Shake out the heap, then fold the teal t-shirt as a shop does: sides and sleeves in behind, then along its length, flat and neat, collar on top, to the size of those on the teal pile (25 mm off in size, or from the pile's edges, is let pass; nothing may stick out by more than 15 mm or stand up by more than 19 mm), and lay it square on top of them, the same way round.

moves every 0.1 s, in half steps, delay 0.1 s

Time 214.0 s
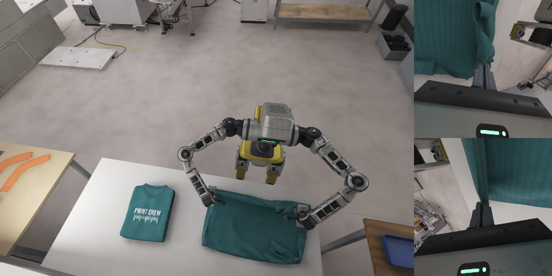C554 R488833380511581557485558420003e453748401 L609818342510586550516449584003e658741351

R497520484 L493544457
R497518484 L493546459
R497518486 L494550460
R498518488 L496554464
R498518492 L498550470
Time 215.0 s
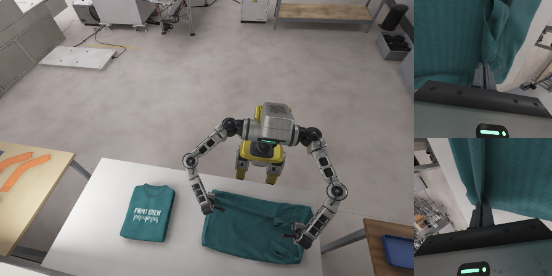C554 R487841375512579560485561422003e458754395 L606837326510586550517449585003e641754347

hold
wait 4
R499506496504500499500 L499514494504500499500
R499512494506498499500 L498526488510498498500
R499512494506498499500 L498526490512498498500
R499506494504500499519 L499516494510500498522
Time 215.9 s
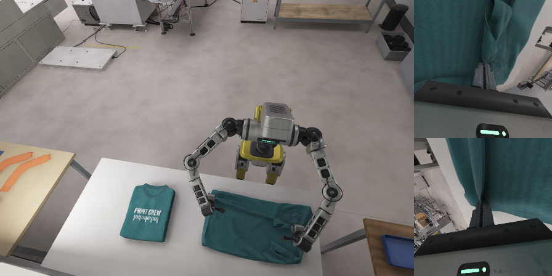C554 R487843374512577562486563424003e460756393 L606841324510584554515445582003e637758347

R500502498
R500502500502500500500
hold
hold
hold
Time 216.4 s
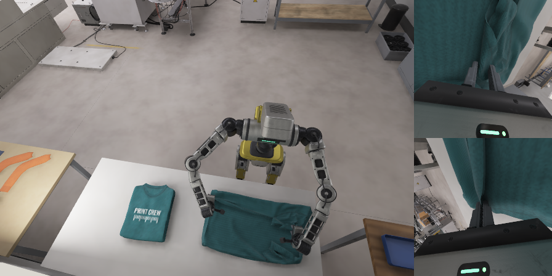C554 R487843373512576564486565425006e461757392 L606842324511582556515443580025e632761347

hold
hold
R500500498
R498496492 L498496490
R497490484 L496490480
R495482475 L494482471
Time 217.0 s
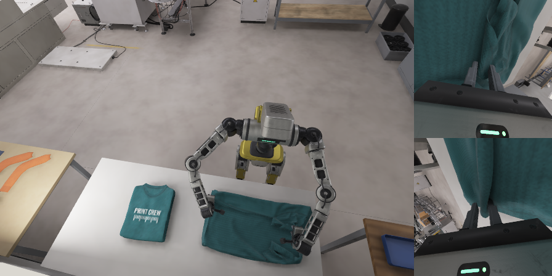C554 R487843372512576564486565425022e461757392 L606841322511582556515443581025e631761347

R493476469 L493476465
R494472464 L493472467
R495470466498500500522 L495470475498500500508
R494472473490500502500 L497472484492500502500
R493474477480500504500 L500474492484500503500
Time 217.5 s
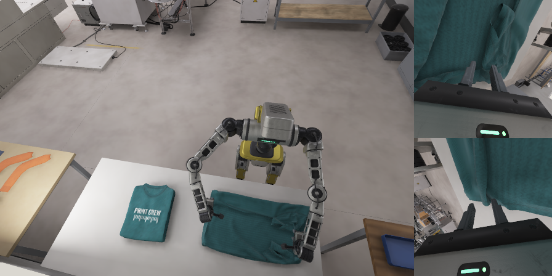C554 R485836364512577563486564424044e464755388 L604834315510583555515444581033e620761347

R491470477475500505500e472460520 L502472498480500504500
R489464476473500506500e470456525 L500466498478500505500
R484460475473500506500e470458531 L498462498478500505500
R482456475473500506500e470462533 L500458500478500505500e559446506
R483452477473500506500e471464537 L500454502478500505500
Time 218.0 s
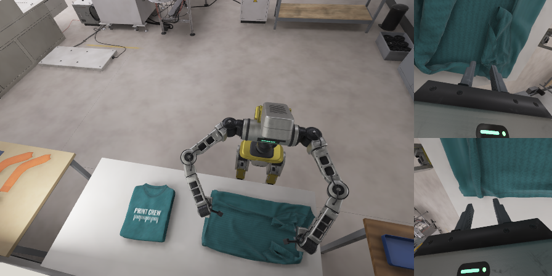C554 R482826357508590542483543411044e457745394 L604825314508592538517461590033e639749345

R481448479473500506500e471464539 L501452506478500505500
R485460487480500504500 L501464506484500503500
R494482493490500502500 L500482502492500502500
hold
L500502500
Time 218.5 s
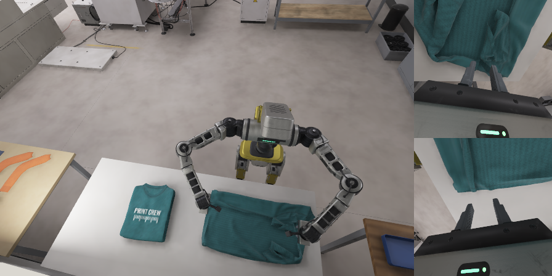C554 R479817353504597526482526405044e451738402 L604817314505597525518475595033e650738348

hold
hold
hold
L506512529494500501481
L511524561488500502500
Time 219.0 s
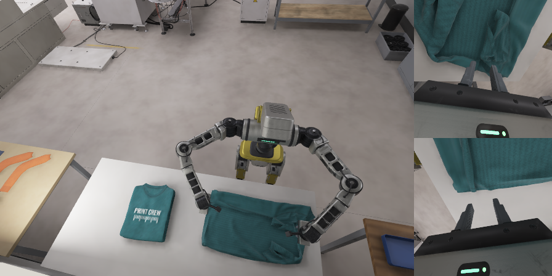C554 R479817353504596526482526405044e451738402 L604817315505597525518475595027e650738348

R500498502 L513528571486500503500
L510528565488498502500
L508530556488498502500
L508532549487500505500
L508534539486500503500
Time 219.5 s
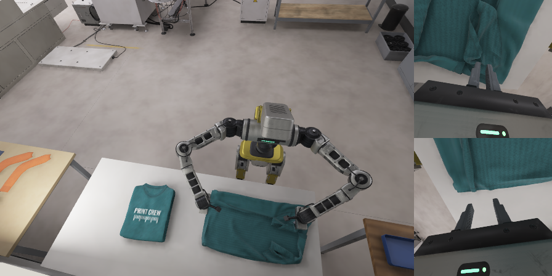C554 R479817354504596526482526405044e451738402 L607825332502599512518487598014e663739354

L507536531488500502500
L502536520488500502500
L501536512488500502500
L501540504492500502500e498514498
L500546500e488514492
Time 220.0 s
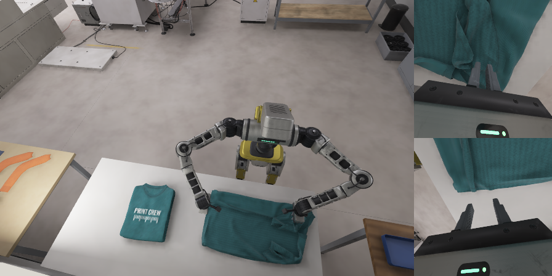C554 R479817354504596526482526405044e451737402 L608835339500600501518499598014e667742357

L499542496
L499534494
L498520490
L496506482
L494500473
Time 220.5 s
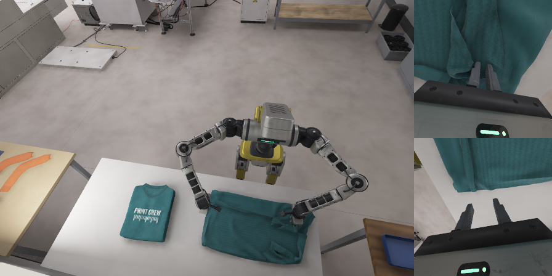C554 R479817354504596526482526405044e451738402 L608844337500600501518499598014e664746355

L493500467
L492500461
L491500457
L488500455
L488500455
